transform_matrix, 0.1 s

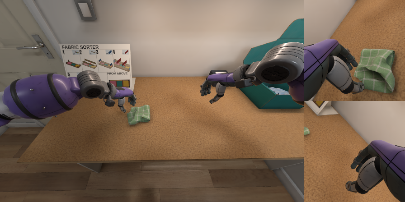R 503 -241 163, 1 1 -100, 94 35 1, 32, tips 15 23 124, 21 70 125, 4 70 125, -13 71 121. L 526 118 72, 1 -1 -100, -78 62 -2, 41, tips 16 -18 125, 21 -74 125, 4 -73 125, -13 -74 122. Base. Head 0 46. Camera 186 0 463, 70 0 -72, 0 -100 0
right matrix: -0.346 0.938 0.012 0.503 0.938 0.346 0.005 -0.241 0.001 0.014 -1.000 0.163; gripper: 0.032; thumb: 0.015 0.023 0.124; index: 0.021 0.070 0.125; middle: 0.004 0.070 0.125; ring: -0.013 0.071 0.121
left matrix: -0.623 -0.782 0.014 0.526 -0.782 0.623 -0.008 0.118 -0.003 -0.016 -1.000 0.072; gripper: 0.041; thumb: 0.016 -0.018 0.125; index: 0.021 -0.074 0.125; middle: 0.004 -0.073 0.125; ring: -0.013 -0.074 0.122
base: 0.000 0.000 0.000
head: 0.000 0.801

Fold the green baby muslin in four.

right matrix: -0.346 0.938 0.012 0.503 0.938 0.346 0.005 -0.241 0.001 0.013 -1.000 0.163
left matrix: -0.732 -0.681 0.013 0.525 -0.681 0.732 -0.010 0.118 -0.003 -0.016 -1.000 0.073; gripper: 0.035; thumb: 0.015 -0.022 0.125; index: 0.021 -0.071 0.125; middle: 0.004 -0.072 0.125; ring: -0.013 -0.073 0.122
head: 0.000 0.804
